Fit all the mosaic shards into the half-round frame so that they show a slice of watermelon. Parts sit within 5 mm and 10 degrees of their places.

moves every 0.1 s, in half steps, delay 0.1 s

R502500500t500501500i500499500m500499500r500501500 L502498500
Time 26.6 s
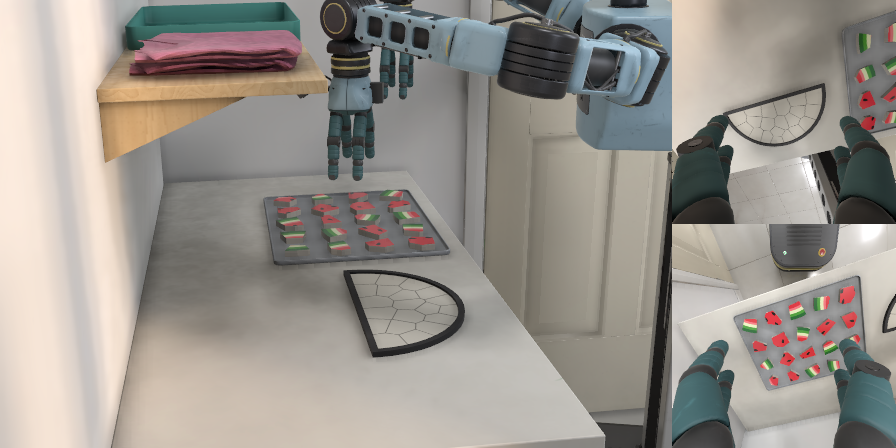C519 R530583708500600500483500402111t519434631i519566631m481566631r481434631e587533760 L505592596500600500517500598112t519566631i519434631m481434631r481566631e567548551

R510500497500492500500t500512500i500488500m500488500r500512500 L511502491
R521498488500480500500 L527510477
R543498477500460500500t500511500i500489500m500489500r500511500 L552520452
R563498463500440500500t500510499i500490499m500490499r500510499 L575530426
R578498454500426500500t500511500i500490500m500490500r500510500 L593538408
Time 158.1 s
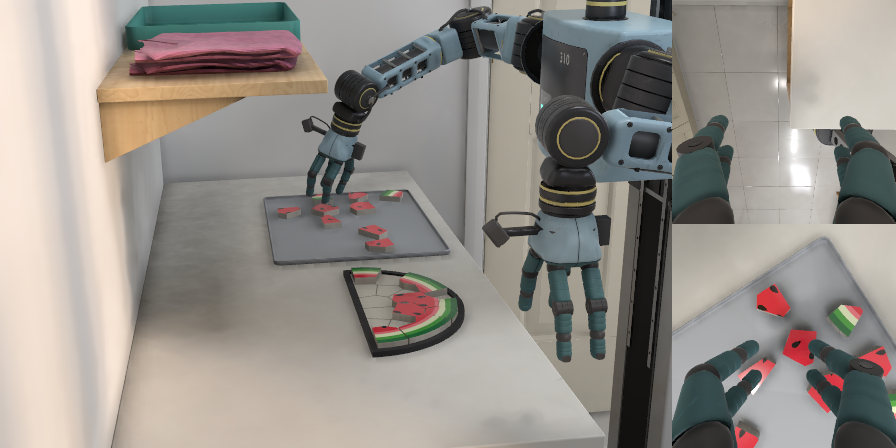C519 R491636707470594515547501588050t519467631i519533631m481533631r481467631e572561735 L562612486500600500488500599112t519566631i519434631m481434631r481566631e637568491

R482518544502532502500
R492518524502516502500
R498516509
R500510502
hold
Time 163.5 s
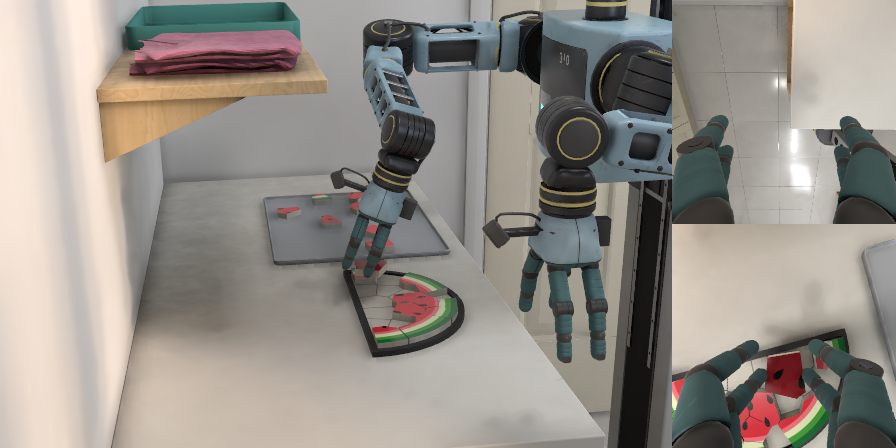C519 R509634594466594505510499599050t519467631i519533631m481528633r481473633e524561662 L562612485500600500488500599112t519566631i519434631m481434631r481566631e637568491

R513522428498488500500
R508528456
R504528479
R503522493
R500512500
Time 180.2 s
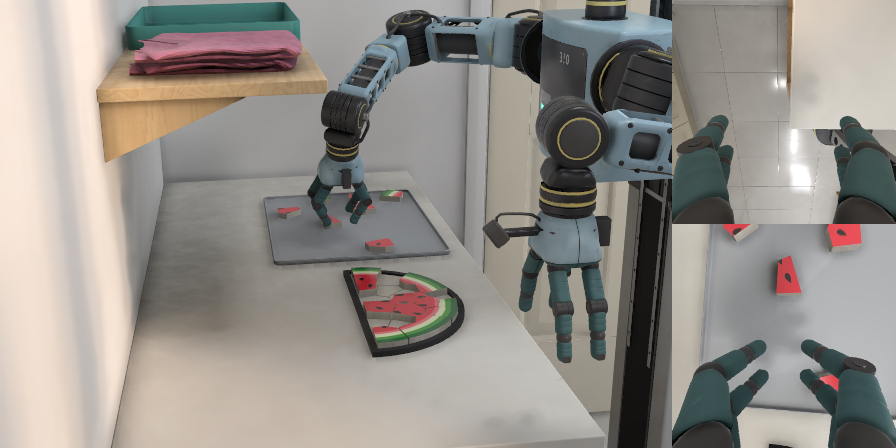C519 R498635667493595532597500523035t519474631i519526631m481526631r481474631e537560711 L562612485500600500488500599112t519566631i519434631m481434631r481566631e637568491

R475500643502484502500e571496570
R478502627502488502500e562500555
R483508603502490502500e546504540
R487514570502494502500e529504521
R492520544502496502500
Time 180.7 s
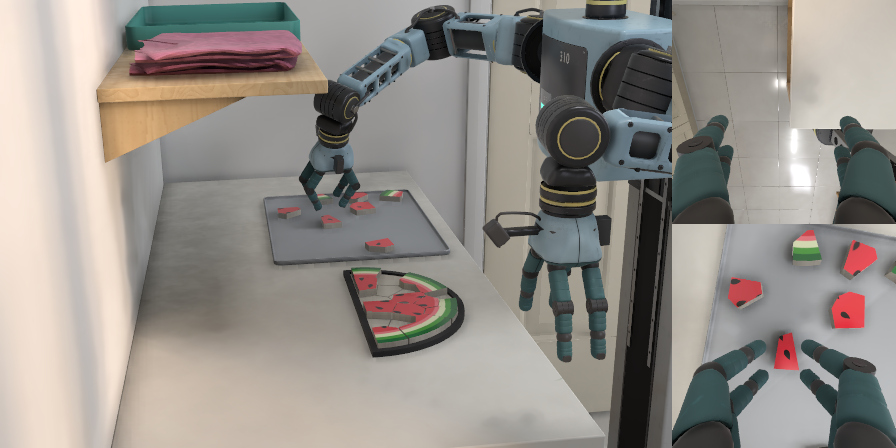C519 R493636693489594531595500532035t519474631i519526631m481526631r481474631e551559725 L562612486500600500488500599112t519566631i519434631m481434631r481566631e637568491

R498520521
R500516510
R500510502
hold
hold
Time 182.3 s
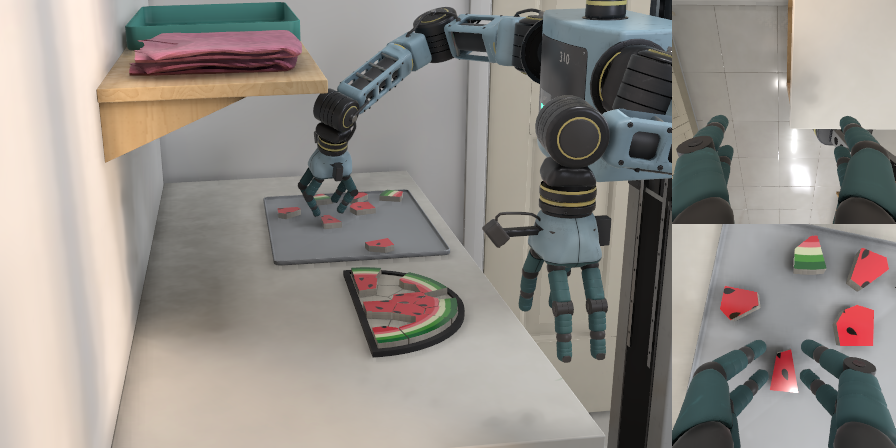C519 R493641697488594532594500534035t519474631i519526631m481526631r481474631e553561726 L562612485500600500488500599112t519566631i519434631m481434631r481566631e637568491

R500518502
R500510502
R500504500500500500500
hold
R502500500
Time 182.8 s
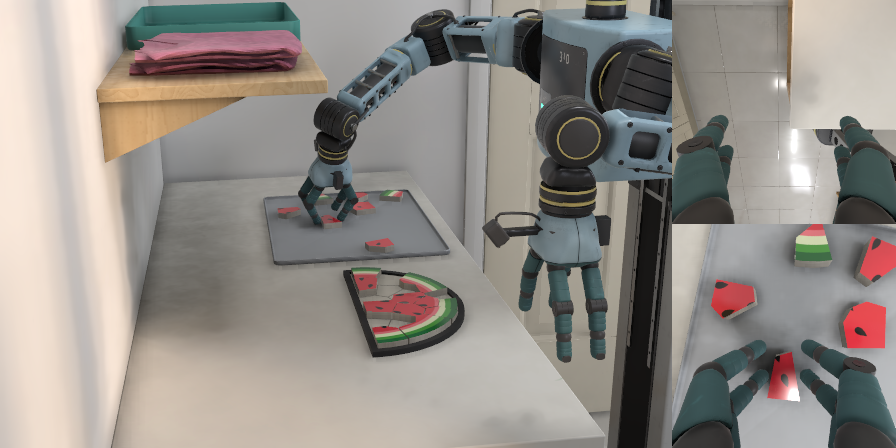C519 R493645697488594532594500534035t519474631i519526631m481526631r481474631e552562725 L562612485500600500488500599112t519566631i519434631m481434631r481566631e637568491

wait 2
Rm500490501r500510501
Rm500491501r500509501
Rm500490501r500510501
Rm500490500r500511500
Rm500489500
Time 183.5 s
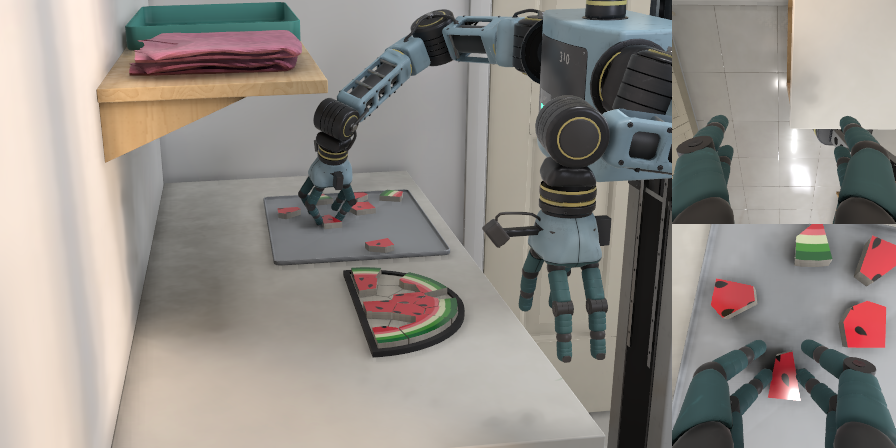C519 R493645697488594532594500534035t519474631i519526631m481521633r481480633e552562725 L562612485500600500488500599112t519566631i519434631m481434631r481566631e637568491

Rm500488499r500513499
Rm500487498r500513498
hold
hold
R502484502
R504466497500498500500
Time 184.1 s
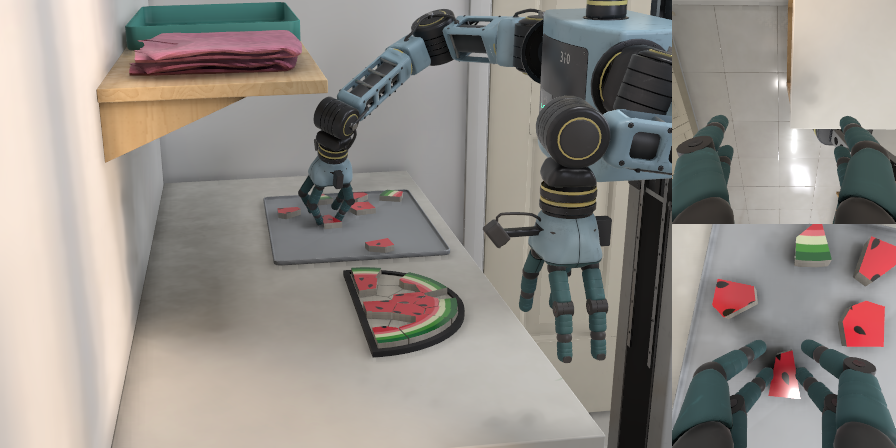C519 R493645697488594532594500534035t519474631i519526631m481520635r481481635e552562725 L562612485500600500488500599112t519566631i519434631m481434631r481566631e637568491

R506446478500486500500
R511440451500472500500
R518452413500448500500
R523470379500428500500e476486482 Le502500500
R528484360500414500500e464488472
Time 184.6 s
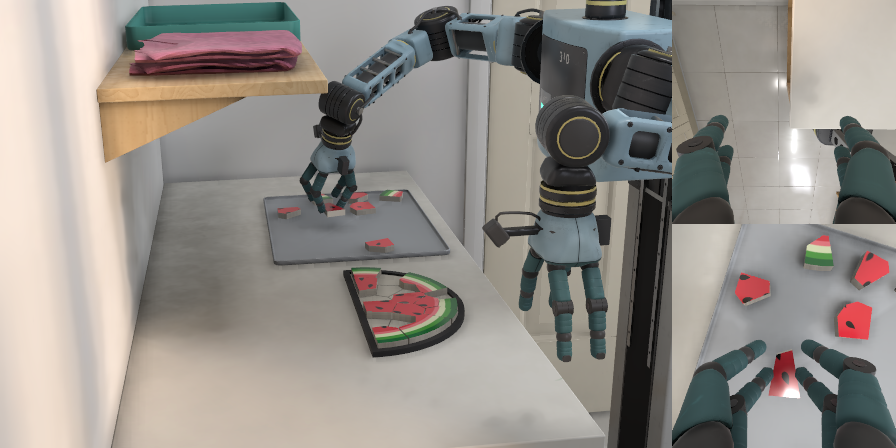C519 R494635687482594529586500551035t519474631i519526631m481520635r481480635e552559725 L562612485500600500488500599112t519566631i519434631m481434631r481566631e637568491

R530494352500408500500e457492466
R532498349498406500500e450492455
R532500349498406498500
R530500350498406498500
R530500350498406498500
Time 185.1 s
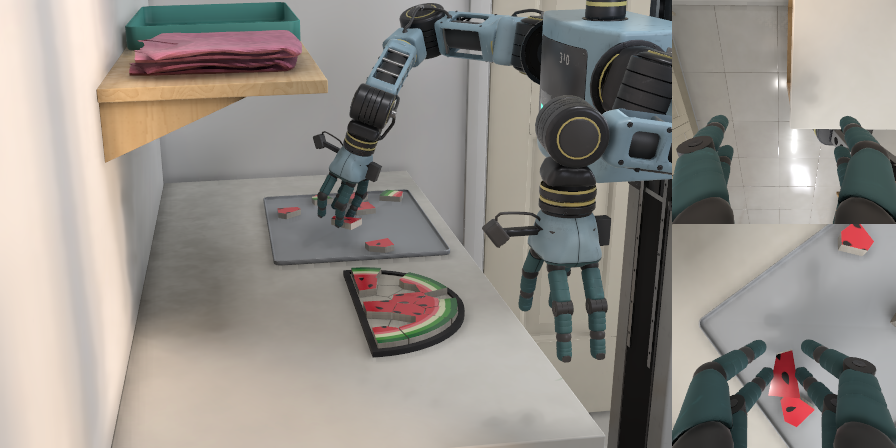C519 R499634659469594515542500591035t519474631i519526631m481520635r481480635e544558718 L562612485500600500488500599112t519566631i519434631m481434631r481566631e637568491

R528500348498406498500
R528500348498406500500e446492419
R528500348498406500500e449494414 Le500506500
R528500348498406498500e454496411
R526500348498406498500e460500410
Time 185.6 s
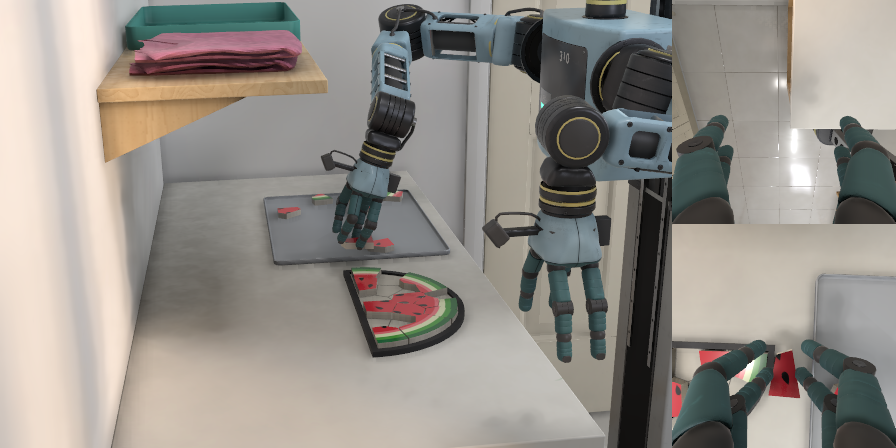C519 R505634627467594493476499597035t519474631i519526631m481520635r481480635e532557702 L562612485500600500488500599112t519566631i519434631m481434631r481566631e637567491

R526498348498406498500
R526498348498406498500
R526498348496406501500
R523498347496406501500
R522500349496408499500
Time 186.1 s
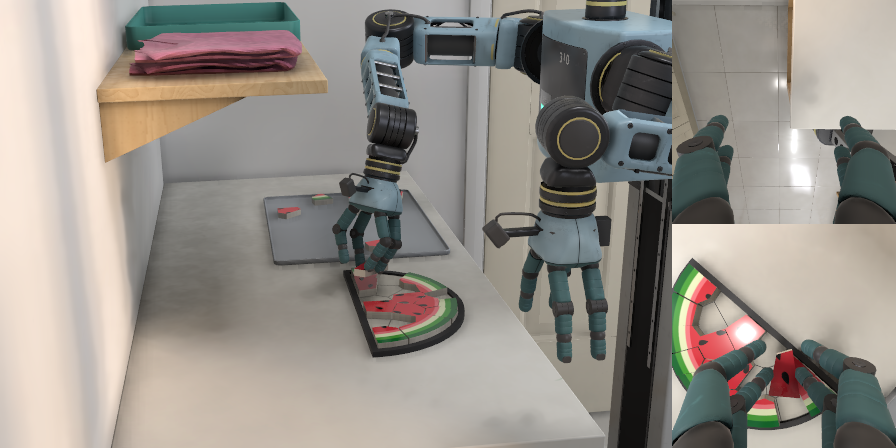C519 R510634595480595475421499561035t519474631i519526631m481520635r481480635e525557681 L562612485500600500488500599112t519566631i519434631m481434631r481566631e637568491

R519504368496420499500
R518512393496434499500
R512522426496454501500
R507528454498472500500
R504528477498486500500
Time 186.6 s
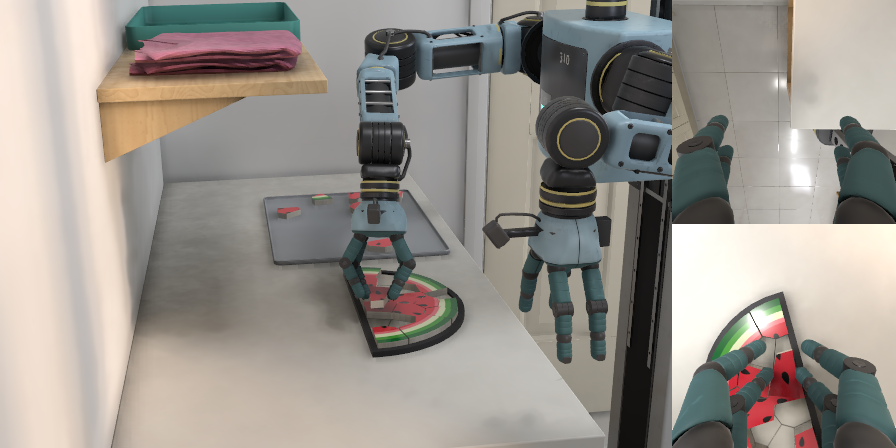C519 R514636569497594467401501511035t519474631i519526631m481520635r481480635e524564660 L562612485500600500488500599112t519566631i519434631m481434631r481566631e637568491

R502522491
R502514500
hold
hold
hold
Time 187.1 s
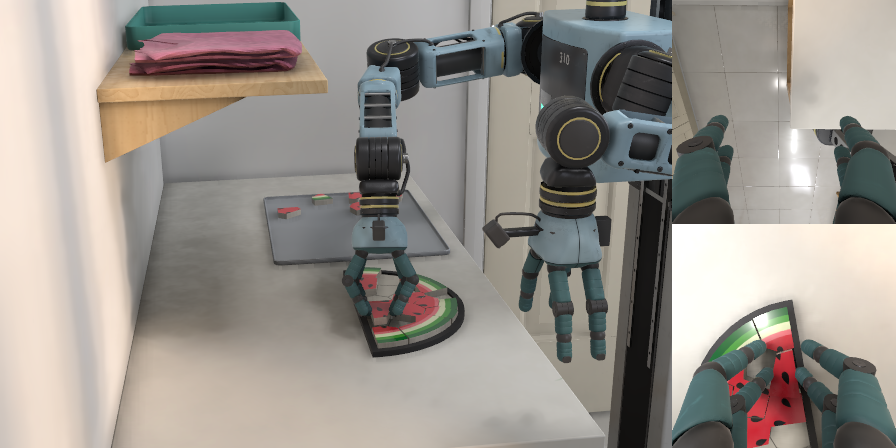C519 R515641566499594467400501504035t519474631i519526631m481520635r481480635e525567657 L562612485500600500488500599112t519566631i519434631m481434631r481566631e637568491

hold
hold
hold
R501498504
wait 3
R501500504
R501502504500498500500
R501504504
hold
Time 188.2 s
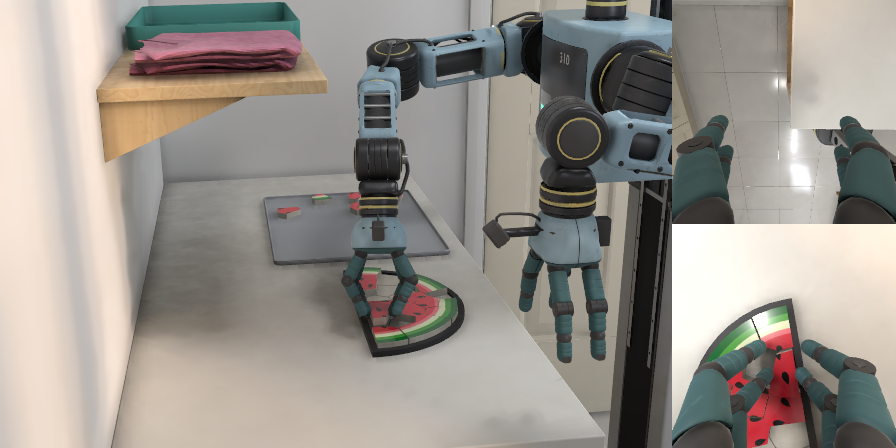C519 R514641566499594467400501504035t519474631i519526631m481520635r481480635e525567657 L562612485500600500488500599112t519566631i519434631m481434631r481566631e637568491

hold
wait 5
R500500500
R500502500
R500506500
R502508502
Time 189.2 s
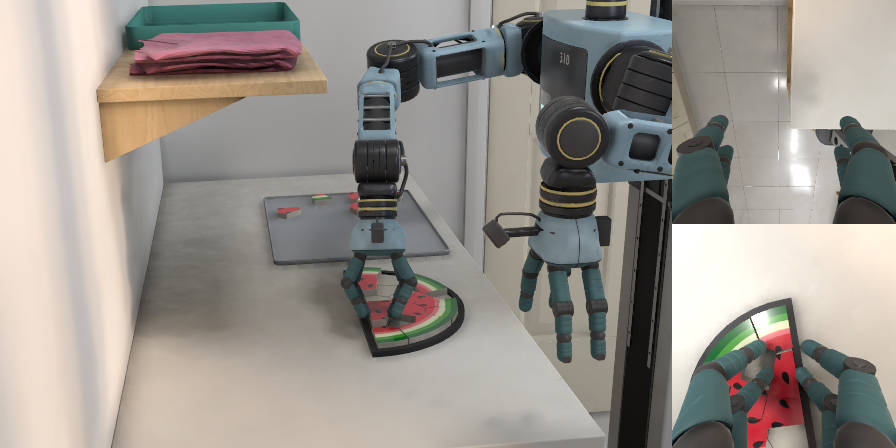C519 R514642566500594467400501504035t519474631i519526631m481520635r481480635e525568657 L562612485500600500488500599112t519566631i519434631m481434631r481566631e637568491

R502510502
R502508502
R501508504
hold
hold
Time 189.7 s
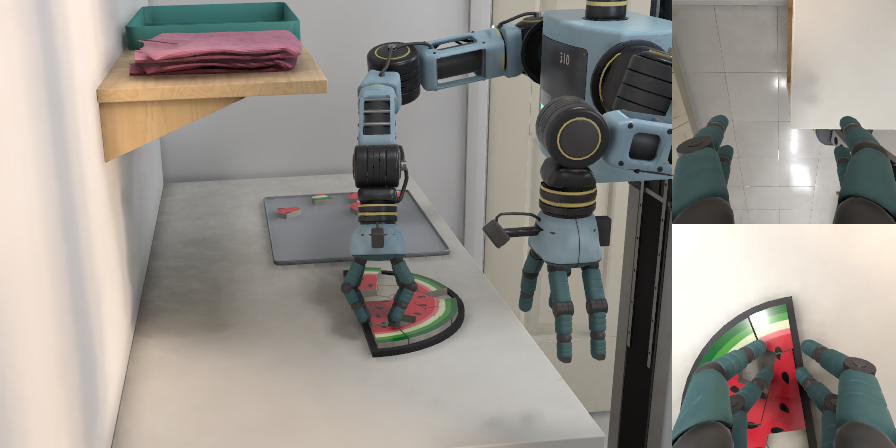C519 R514643566499594466400501504035t519474631i519526631m481520635r481480635e525569657 L562612485500600500488500599112t519566631i519434631m481434631r481566631e637568491

hold
Rm500490498r500510498
R501500504500500502500m500497499r500503499
Rt500499500i500501500m500501500r500499500
Rt500496500i500504500m500504500r500497499
Rt500494500i500506500m500506499r500496499
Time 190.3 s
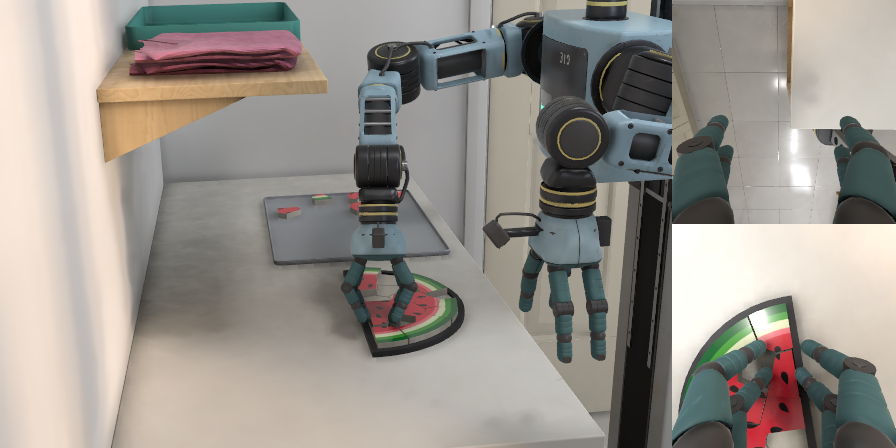C519 R514643566499594467400500503035t519474631i519526631m481520635r481479636e525568657 L562612485500600500488500599112t519566631i519434631m481434631r481566631e637568491

Rt500498500i500502500
Rt500503500i500497500
Rt500505500m500506498r500495498
Ri500497500m500505498r500495497
Rm500502498r500497497
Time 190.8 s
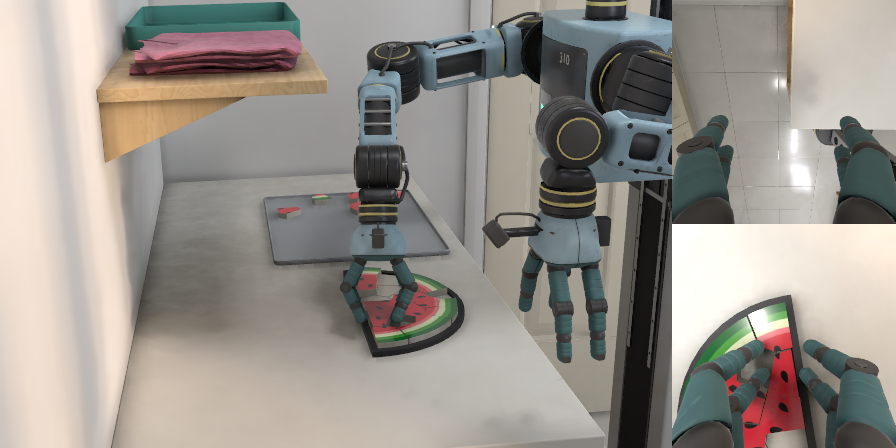C519 R514644566499594467400500503038t519473631i519527631m481526634r481474634e525568657 L562612485500600500488500599112t519566631i519434631m481434631r481566631e637568491

Rm500499498r500500498
Rm500498499r500502499
Rm500498499
hold
Rr500501500
Rm500499500
Rr500501500
hold
R500496502t500494500i500506500m500506500r500495500
R500482502t500490500i500509500m500509500r500491500
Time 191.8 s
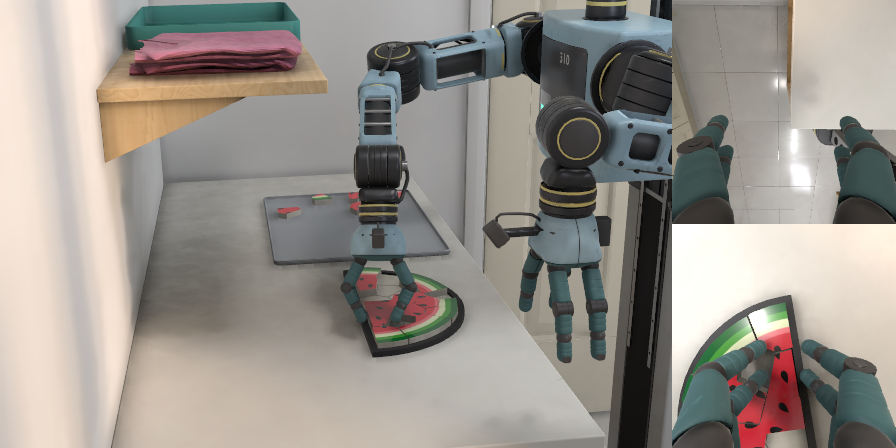C519 R514644566499594467400500503035t519474631i519526631m481526631r481474631e525568657 L562612485500600500488500599112t519566631i519434631m481434631r481566631e637568491

R501466506
R501456524500506500500t500495500
R500456551500514500500
R497466590500526500500
R495480623500536500500
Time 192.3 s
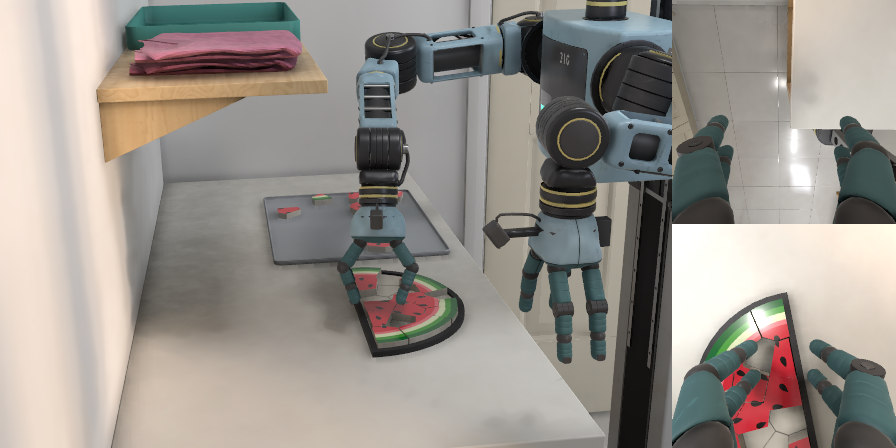C519 R514637571497594467400499508053t519465631i519535631m481534631r481465631e524565661 L562612485500600500488500599112t519566631i519434631m481434631r481566631e637568491

R496490645500542500500e505466629
R495496654500544500500e517472631
R496498656500546498500e529478631
R496500656500546498500e542486632 Le496502499
R496500656502546498500e554492632
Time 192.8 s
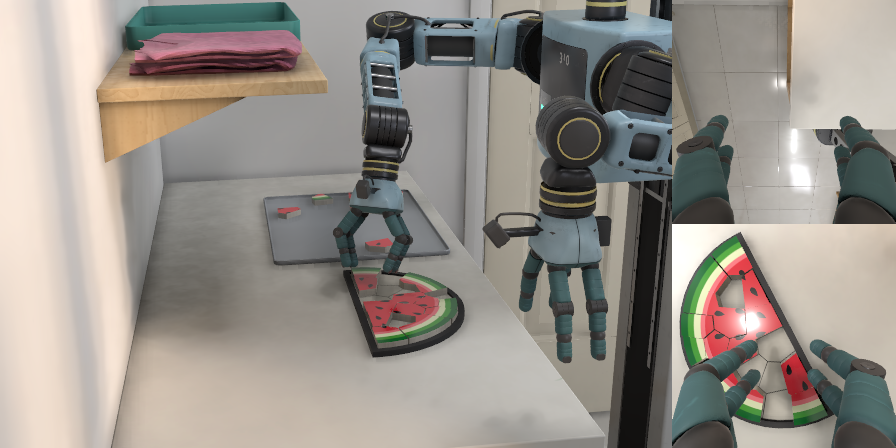C519 R512635601487594468407499538053t519465631i519535631m481535631r481465631e526558687 L562612485500600500488500599112t519566631i519434631m481434631r481566631e637569491

R496500656502546498500e565492626 Le502488500
R496502656502546500500
R496500656502546500500
R496502656502546500500
R496502656502546500500
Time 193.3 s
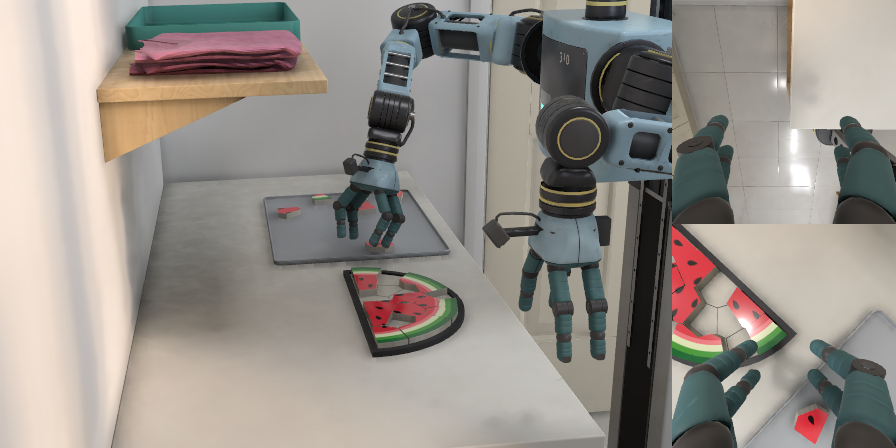C519 R510635636476594475427500568053t519465631i519535631m481535631r481465631e544558719 L562612485500600500488500599112t519566631i519434631m481434631r481566631e637568491

R496502656502546500500
R496502658502546500500
R496500658502546500500
R494500656502546500500
R494502656502546500500
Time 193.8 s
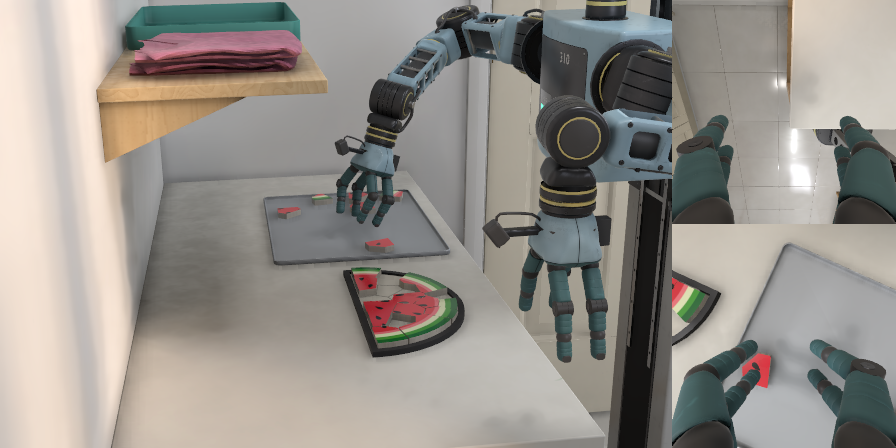C519 R509635665470594482450500586053t519465631i519535631m481535631r481465631e565560733 L562612485500600500488500599112t519566631i519434631m481434631r481566631e637568491

R494502656502546500500
R494502658502546500500e598516514
R494500658502546500500e587518508
R496500656500546500500e574518502
R496502656500546500500e561512500
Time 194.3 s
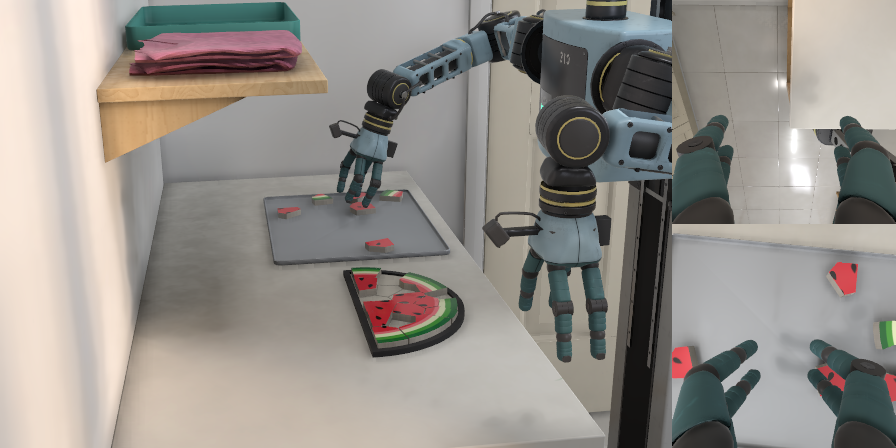C519 R507635697466594493480500598053t519465631i519535631m481535631r481465631e588564738 L562612485500600500488500599112t519566631i519434631m481434631r481566631e637568491

R496502656502546500500e542510498
R493502652502546500500e530508498
R493504634502540500500e516504499
R497510609502532500500e506504499
R498518576502522500500
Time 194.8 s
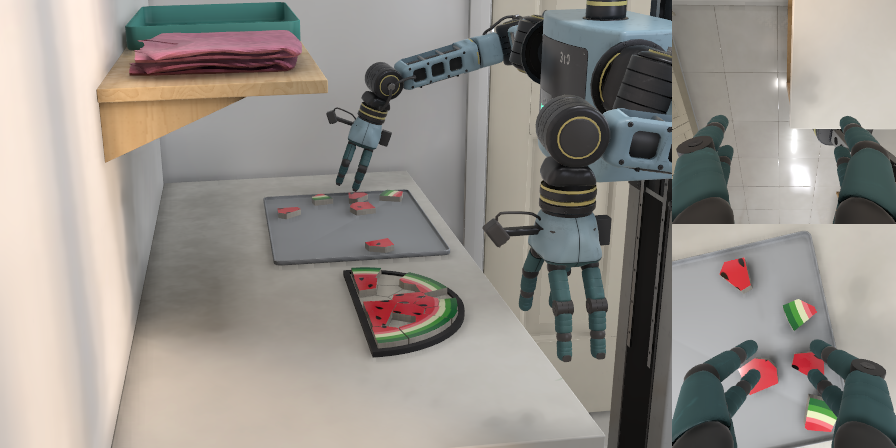C519 R505636729466594503513501599053t519465631i519535631m481535631r481465631e597566738 L562612486500600500488500599112t519566631i519434631m481434631r481566631e637568491

R499522549502514500500
R499522525502508502500
R502518510
R501510504
hold
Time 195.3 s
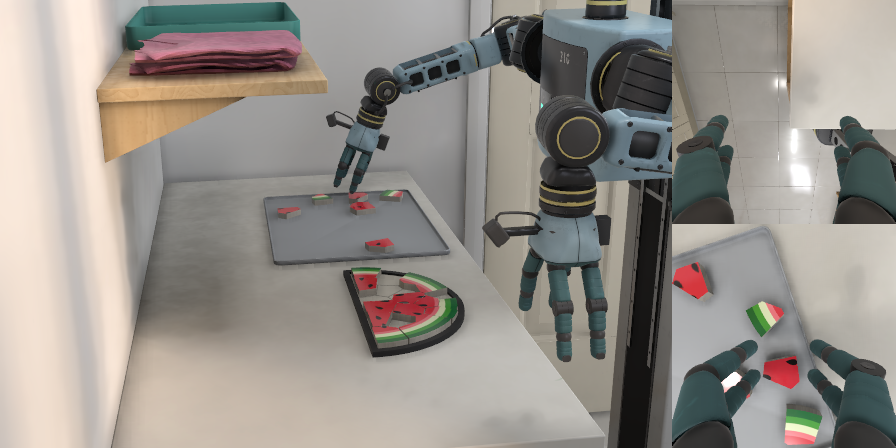C519 R505640736466594506519500598053t519465631i519535631m481535631r481465631e596566738 L562612486500600500488500599112t519566631i519434631m481434631r481566631e637567491

hold
R502500500
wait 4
R502500498
hold
hold
hold
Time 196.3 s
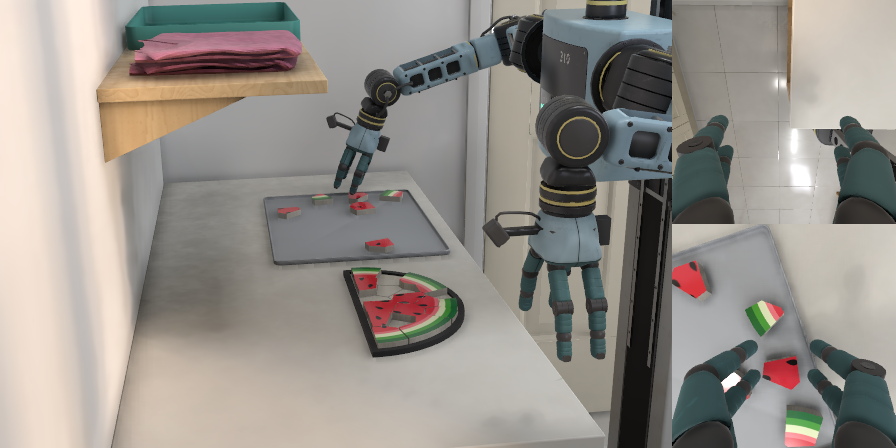C519 R505640736466594507519500598053t519465631i519535631m481535631r481465631e596566738 L562612486500600500488500599112t519566631i519434631m481434631r481566631e637567491

R499502496
R499506494500500498500
R498514492
R499518494
R501522496
R502520500
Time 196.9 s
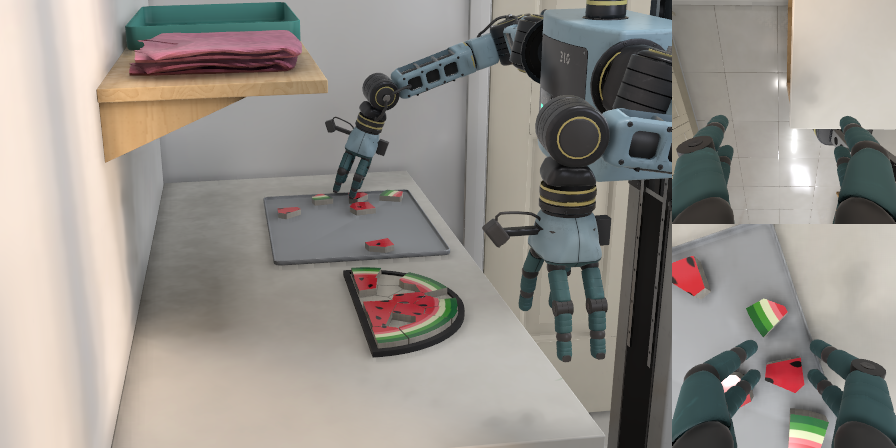C519 R504642734467594507519500598053t519465631i519535631m481535631r481465631e594565738 L562612486500600500488500599112t519566631i519434631m481434631r481566631e637567491

R502516500
hold
R502504500
hold
hold
hold
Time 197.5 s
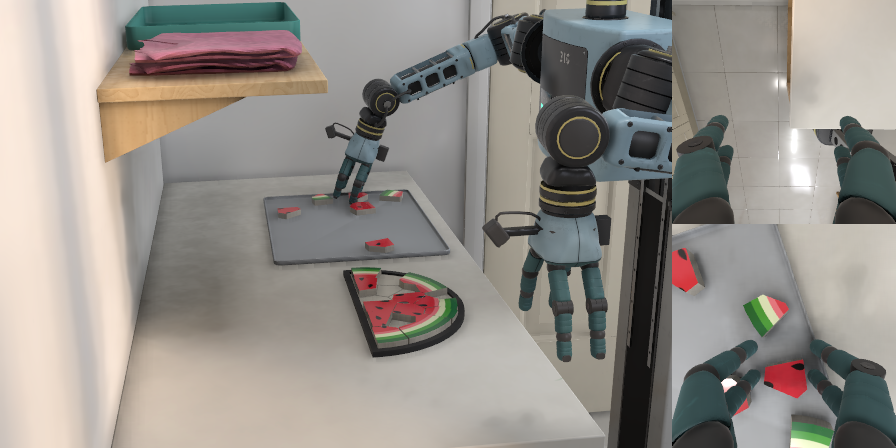C519 R504645734467594507519500598053t519465631i519535631m481535631r481465631e593565738 L562612486500600500488500599112t519566631i519434631m481434631r481566631e637567491

Rm500486500r500514500
Rm500487500
Rm500487500r500514500
Rm500486499r500515498
Rr500516497
Rm500485498
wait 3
R500484500
